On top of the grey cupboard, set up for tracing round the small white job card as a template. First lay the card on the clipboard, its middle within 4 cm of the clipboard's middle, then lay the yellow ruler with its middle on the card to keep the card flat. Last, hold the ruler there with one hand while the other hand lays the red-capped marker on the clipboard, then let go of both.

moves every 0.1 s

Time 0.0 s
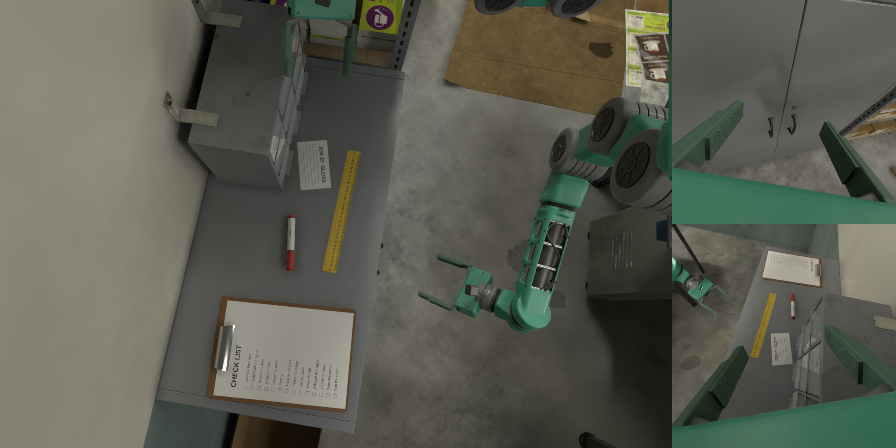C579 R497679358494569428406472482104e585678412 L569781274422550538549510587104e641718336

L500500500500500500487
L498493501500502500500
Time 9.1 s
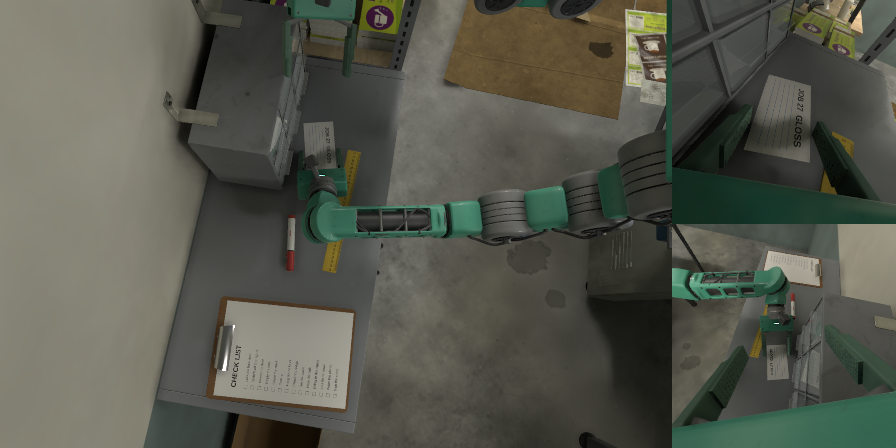C579 R496679358494569428406472482104e585678412 L496749348493554584600500509081e595715300

hold
hold
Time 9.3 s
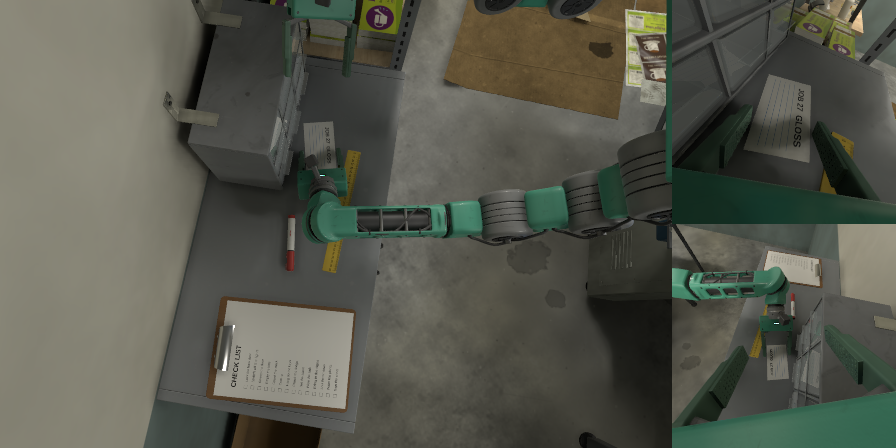C579 R496679358494569428406472482104e585678412 L496749348493554584600500509079e595715300

hold
hold
L500500499
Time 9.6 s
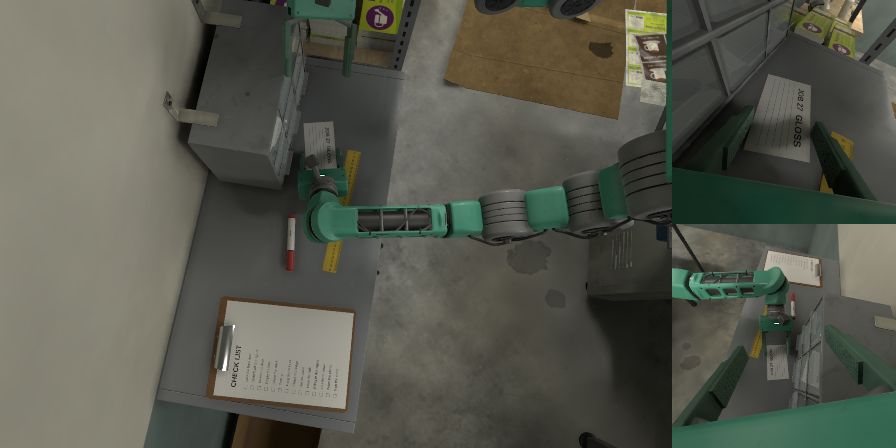C579 R496679358493569428406472482104e585678412 L496749348493554584600500509076e595715300

L500497498
L500492496
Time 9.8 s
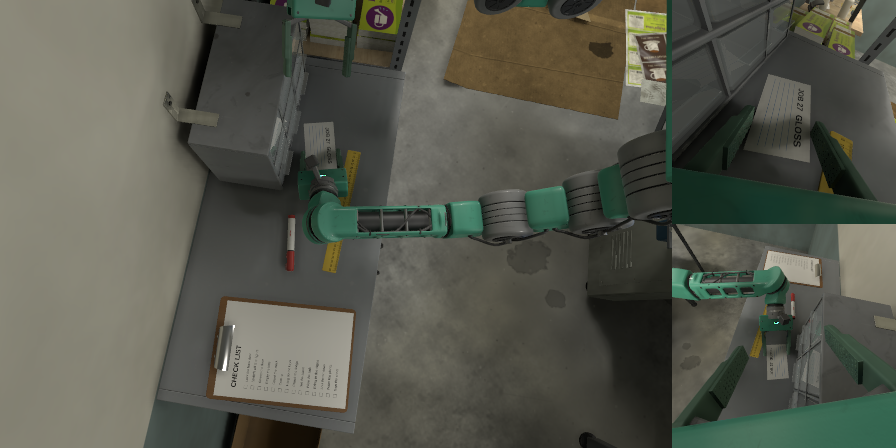C579 R497679358494569428406472482104e585678412 L496749348493554584600500509076e595715300

L500487489
L501485480
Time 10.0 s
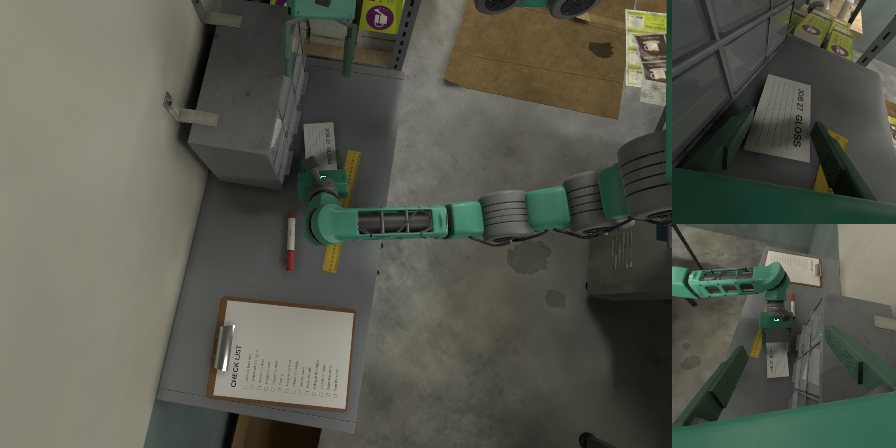C579 R496679358494569428406472482104e585678412 L496746345493554584600500509076e595715299

L502484468
L503482461
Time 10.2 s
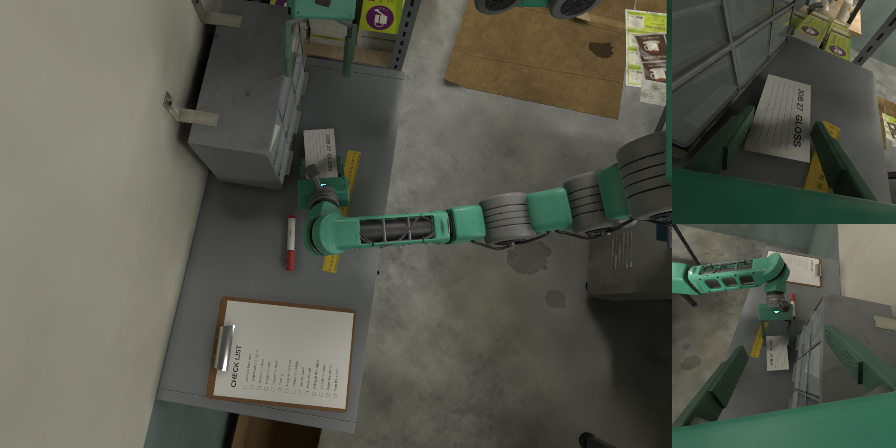C579 R497679358494569428406472482104e585678412 L497743339492554584600500509076e595714298

L503483454
L504484450
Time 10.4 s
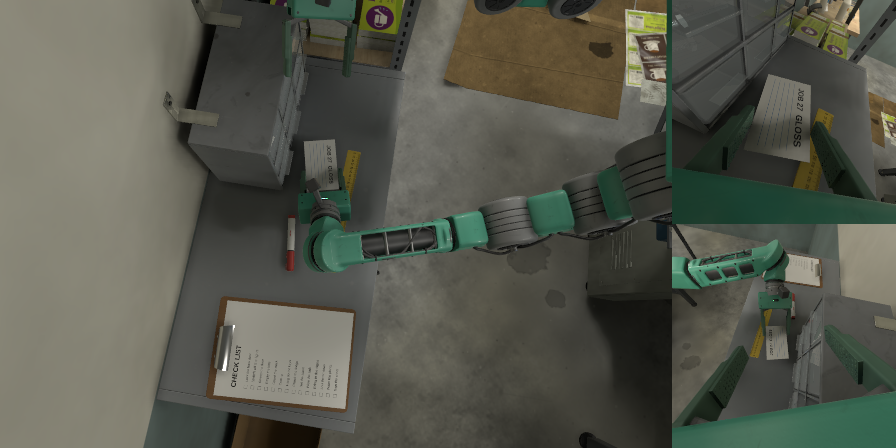C579 R496679358494569428406472482104e585678412 L497740332492554584600500509076e595713295

L504488448
L504491449
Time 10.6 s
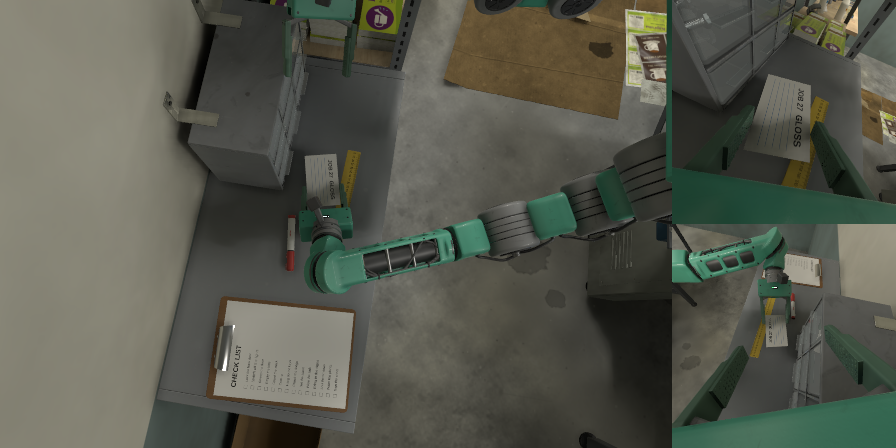C579 R496679358493569428406472482104e585678412 L498737322492554584600500509076e595711292

L503495456
L502496464
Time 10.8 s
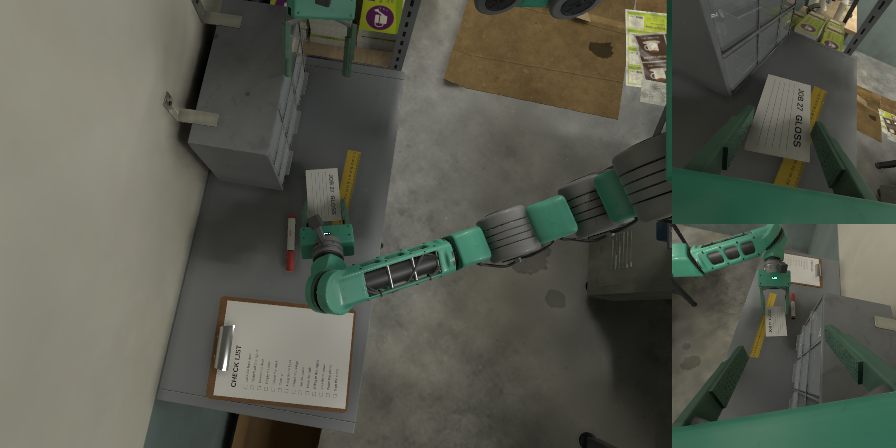C579 R496679358493569427406472482104e585678412 L499736312492554584600500509076e593709289

L501498479
hold
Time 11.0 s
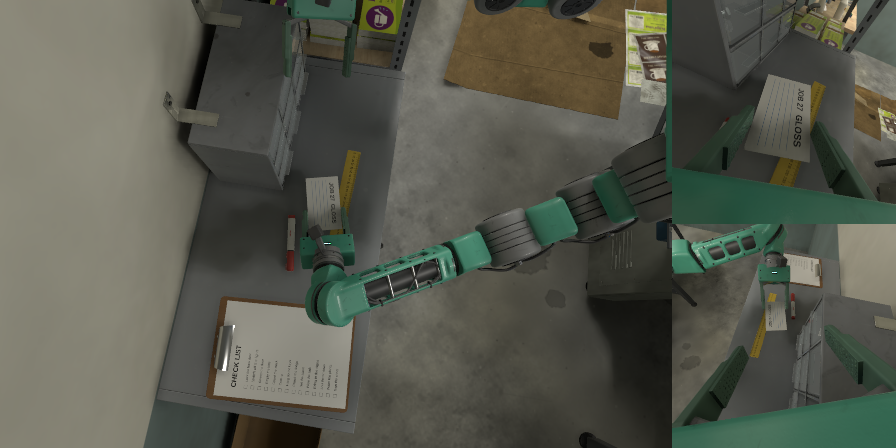C579 R496679358493569427406472482104e585678412 L499736307492554584600500509076e593708287

hold
hold
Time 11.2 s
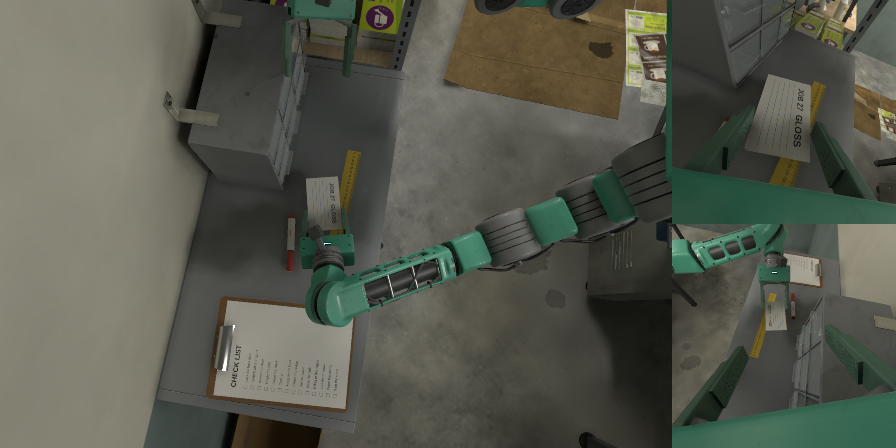C579 R497679358493569428406472482104e585678412 L499736307493554584600500509076e593708287

hold
R502502494500501499460 L497498490500497500500
R504504488499502499460 L494495478500492500500
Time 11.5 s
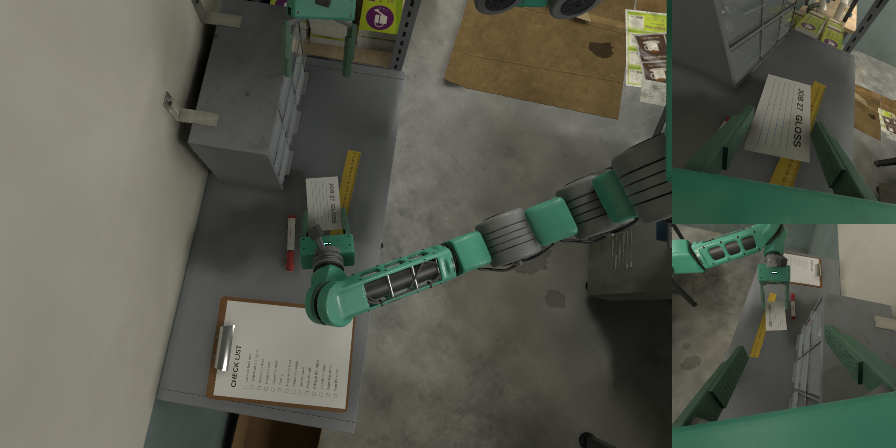C579 R497679358493569428405473483104e585678412 L499736306492554584600500510076e593708287

R505508483498502498460 L491493465500487500500
R506512482498503498500 L489494461500483500500
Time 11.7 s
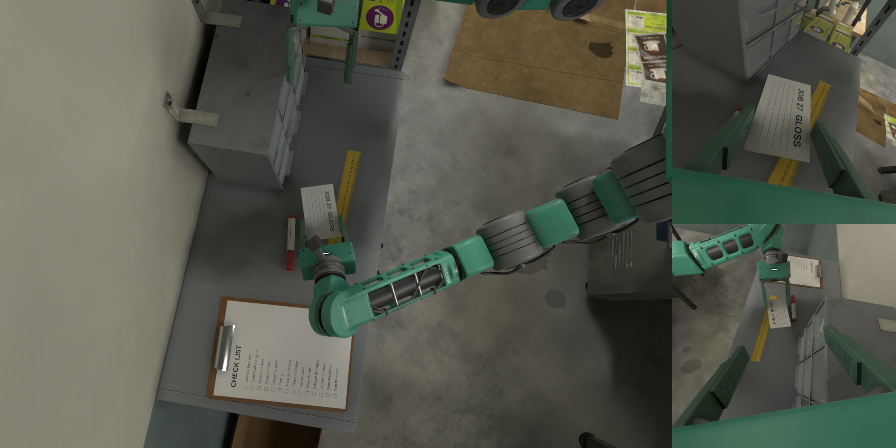C579 R497680355493568427405473484101e586680411 L498734301487554583599500515076e593708285

R506516481498503497464 L488496460500481500500
R507519479498504497500 L488496461500481500500
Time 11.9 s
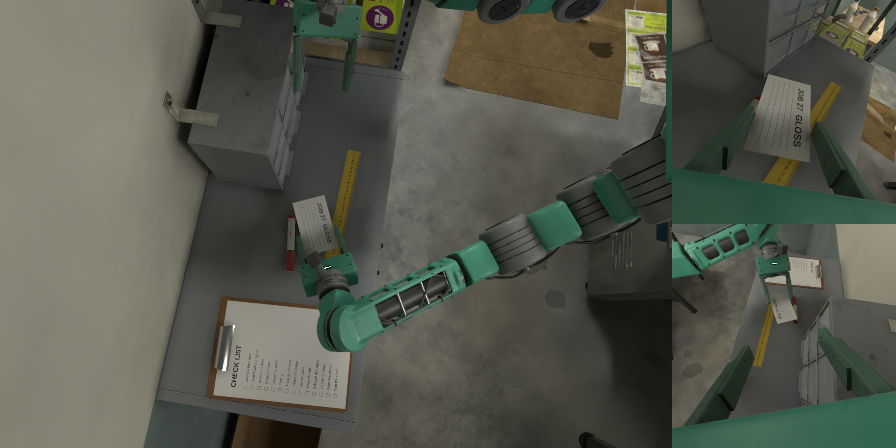C579 R499683350493567426404475487081e588683409 L495733292475554580595500530076e595709283

R506524479497504496500 L488497462500481500500
R507525478497505497500 L489498464500480500500
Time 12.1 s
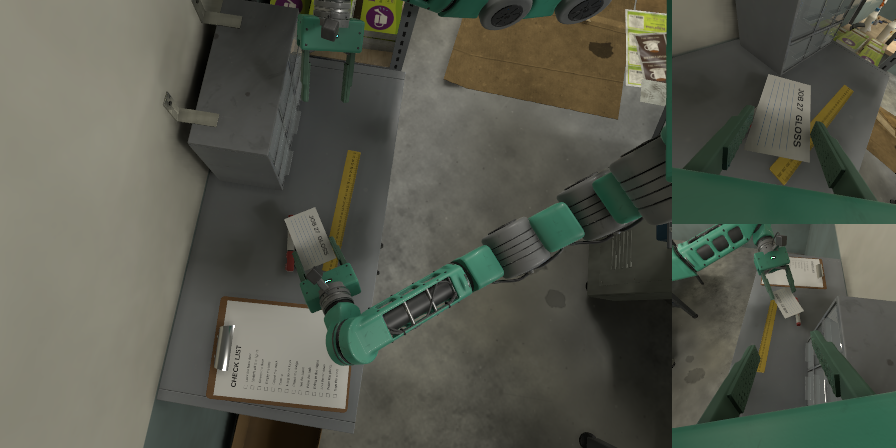C579 R500688346492566425403477490063e590686408 L493732284465554576591500542076e597709282

R506528479497505496500 L490500465500480500500
R507528480497505496500 L490500465500480500500
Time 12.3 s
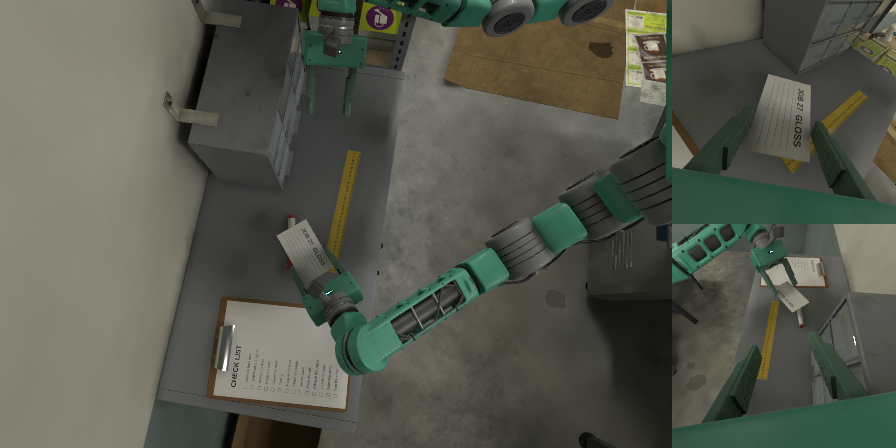C579 R502693342491565424402479494062e592690407 L491732277455554571584499554076e599710282

R506529480497504496500 L489500464499480500500
R506529481497504497500 L490501465499481500500
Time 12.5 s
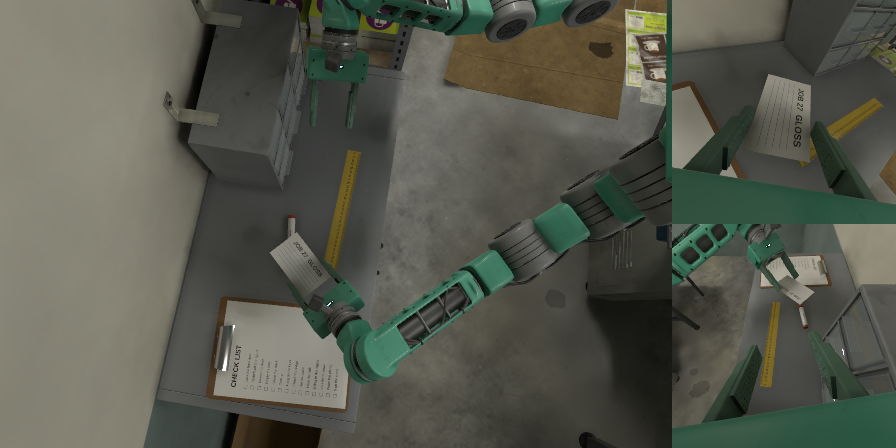C579 R503699338491564423402482497062e595694406 L489732270446554564576499565076e601711281

R506529481497505497500 L490502465500481500500
R505529481497505496500 L491503464500480500500
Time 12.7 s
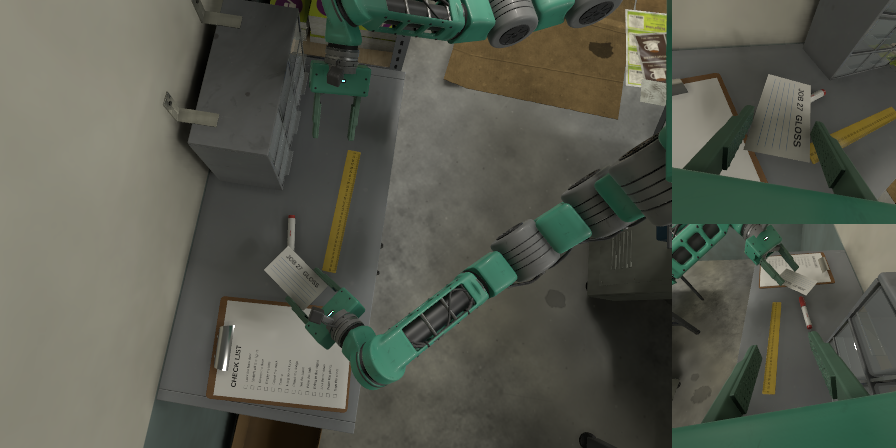C579 R504705334490562423401484500062e597697405 L487733263438555557567499574076e603712281

R505529481497505496500 L491503463500480501500
R505529481498504496500 L491504463500480501500
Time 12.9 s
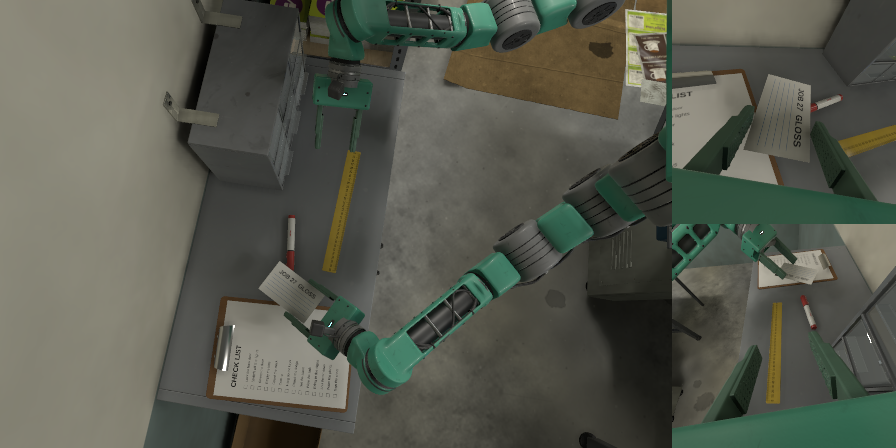C579 R505710331489561422401487504062e599700404 L485733256431554547556500583076e604713281

R506530482498505497500 L491506462500481500500
R506529482497505497500 L491506460499480500500
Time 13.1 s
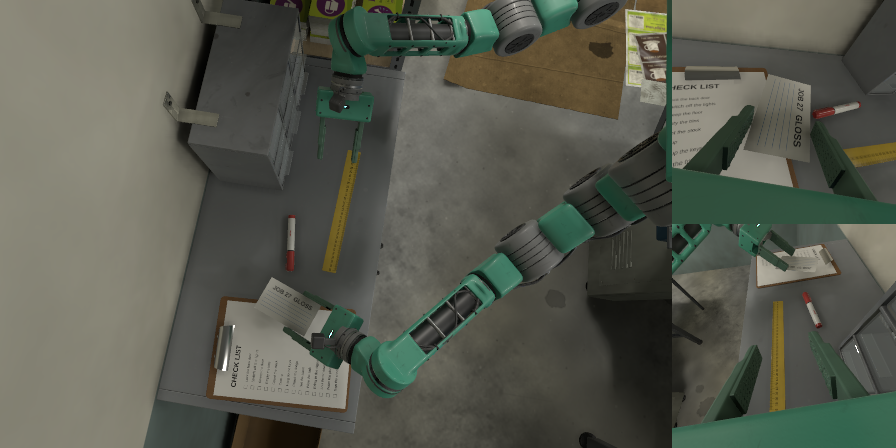C579 R506716327488561421401490507062e601702403 L484735248425554538545499589076e605714281

R506530482497505496500e508508499 L491509457499480500500e501506498
R505529482497504496500 L492513456500481500500
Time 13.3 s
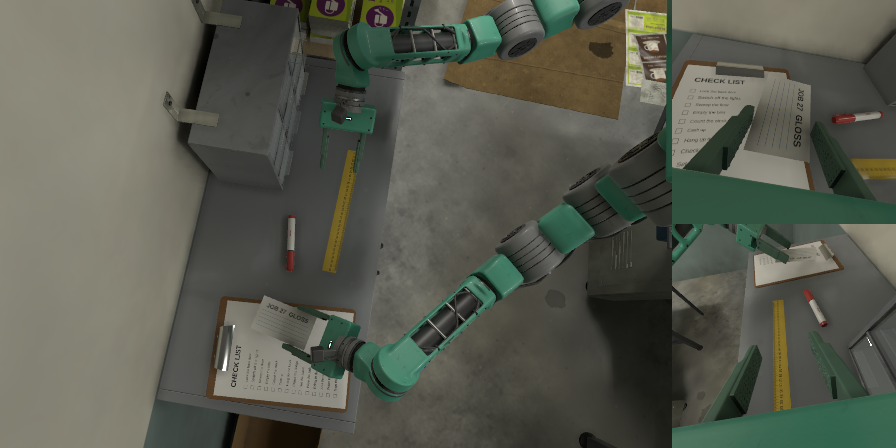C579 R507721324487559421401492510062e604704403 L482735242422554530536500593076e606714281

R505527482497504497500 L492518460500484500500
R505526484498504497500 L493520466500488500500
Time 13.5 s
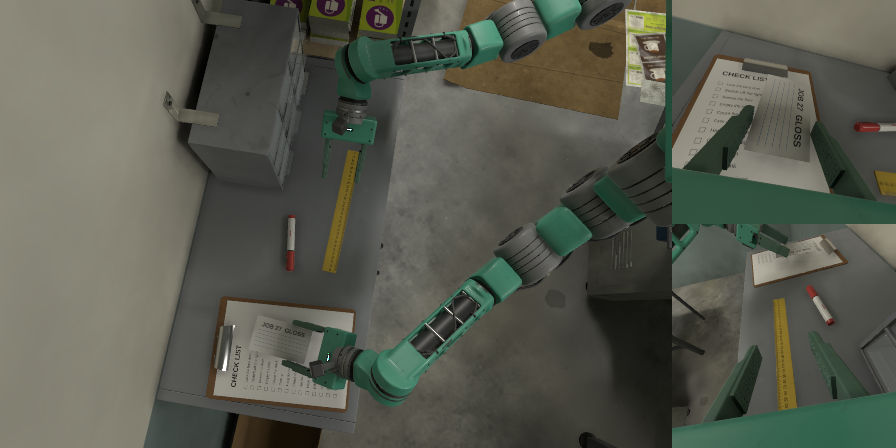C579 R508726321487558420401495513062e605706402 L481738233419554520524499597076e605715280

R505523485498504497500 L496523478500493500500
R503520487498504498500 L498522487
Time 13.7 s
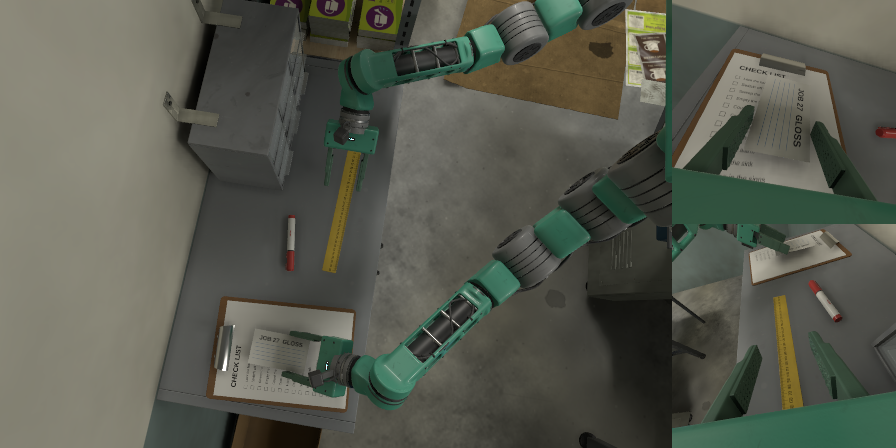C579 R510732317485557419401498516062e607707402 L480744226417554514516499599076e604715278

R503516489498503498500e504512498 L499517496e499500499
R503515491499502498500 L500512499
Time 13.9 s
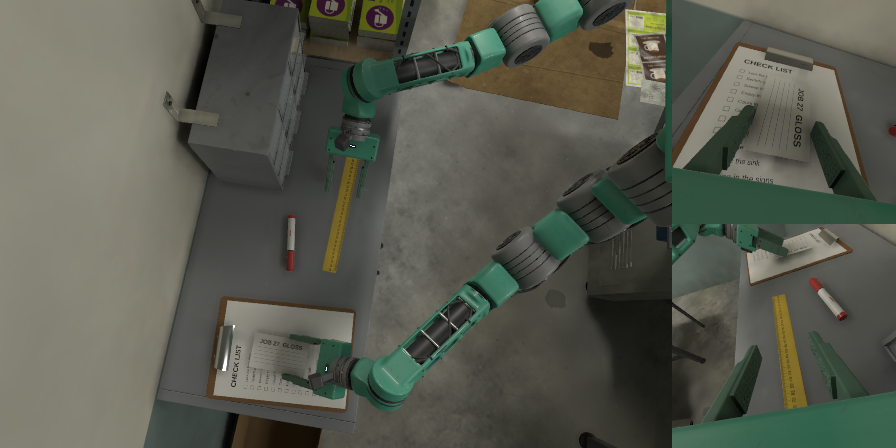C579 R510736315484556419402499518062e608709401 L479748225417554513516499599076e604715278

R502508494499501499500 L500505500
L500502500
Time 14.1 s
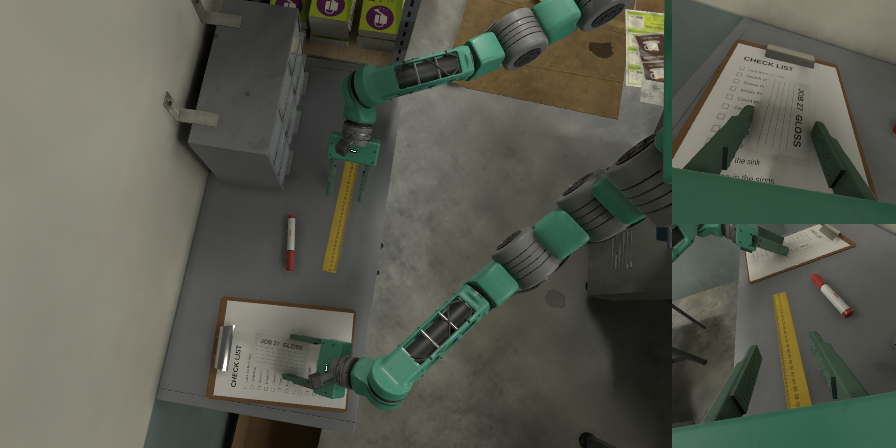C579 R511738313484556419402500519062e608710401 L479748225417554513516500599076e604715278

hold
hold
L500500501500500499504
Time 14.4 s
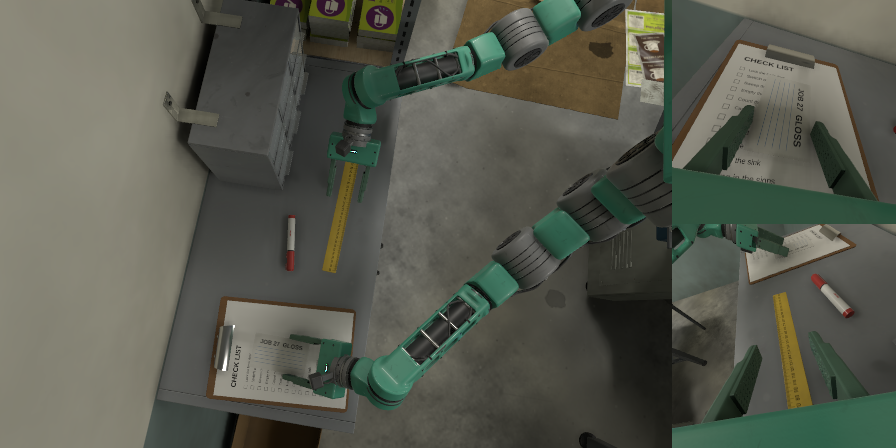C579 R511738313484556419402500519062e608710401 L479748225417554513516500599076e604715278

L500499501500500499513
R500500500
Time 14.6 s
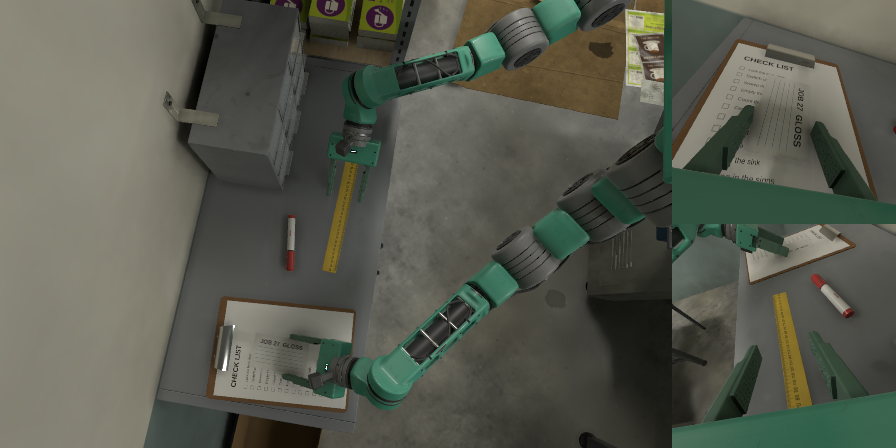C579 R511738313484556419402500519062e608710401 L479748225417555513516500599076e604715278

hold
L500499500
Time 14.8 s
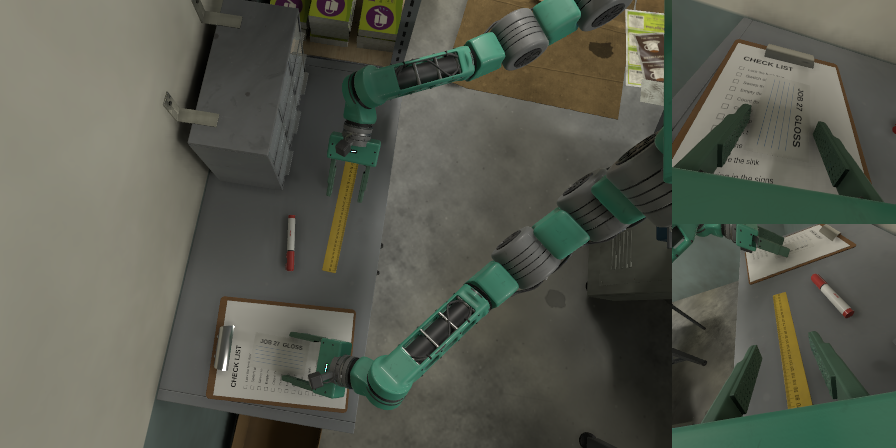C579 R511738313484556419402500519062e608710401 L479748225417555513516500599084e604715278

hold
hold
L500498500
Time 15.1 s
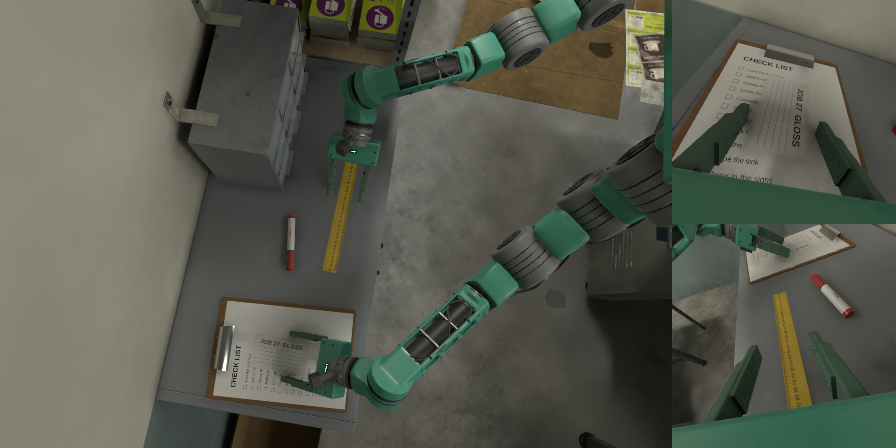C579 R511738313484556419402500519062e608710401 L479748225417555513516500599089e604715278

L499490504
L499481509500503500463
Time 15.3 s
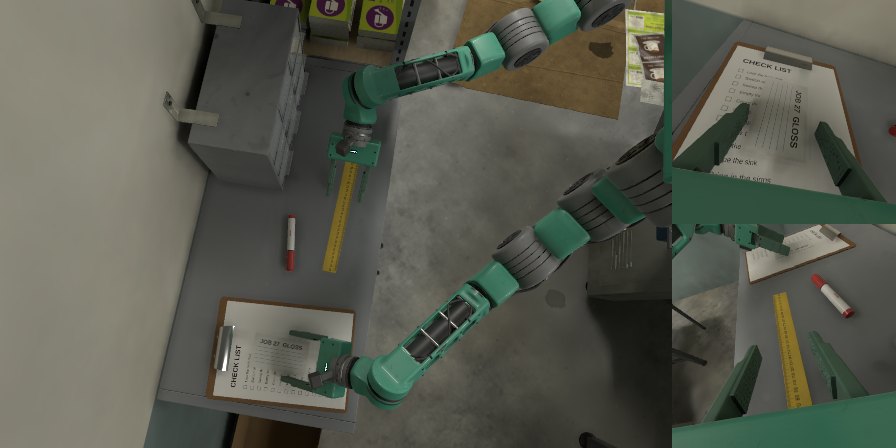C579 R511738313484556419402500519062e608710401 L479746226417555513516500599089e604715278

L499475520499509500500
L499475529498516499500
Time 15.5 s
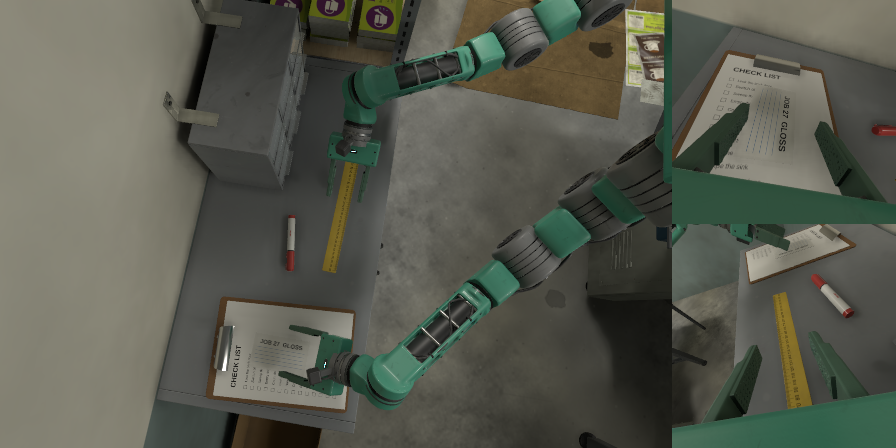C579 R511738313484556419402500519062e608710401 L479741230419555519523501597088e604714278

L498479535498520498500
L498485535498521498500
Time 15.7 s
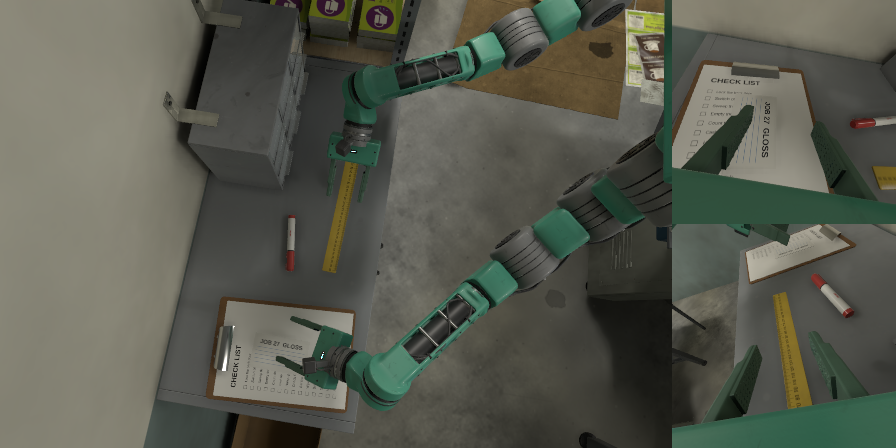C579 R511738313484556419402500519062e608710401 L479737237423557529536502593073e602712278

L499490535498521498500
L500493534498521498500
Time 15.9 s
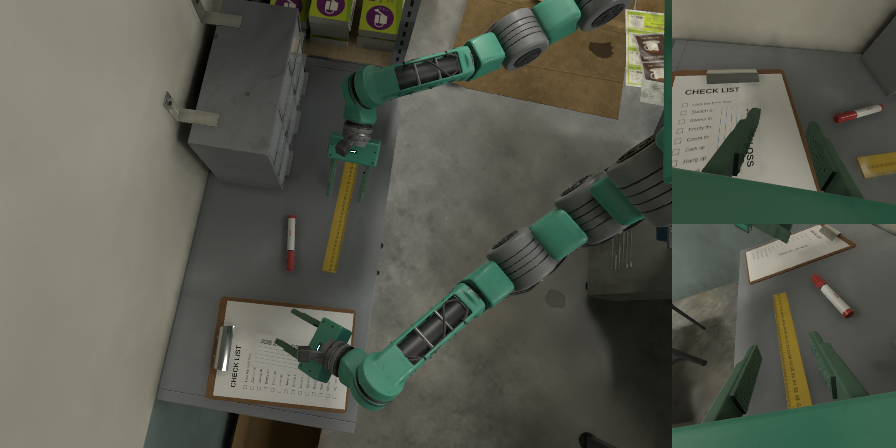C579 R511738313484556419402500519062e608710401 L479735244428558538549503587055e599710277

L500495533498521498500
L501496531498521498500
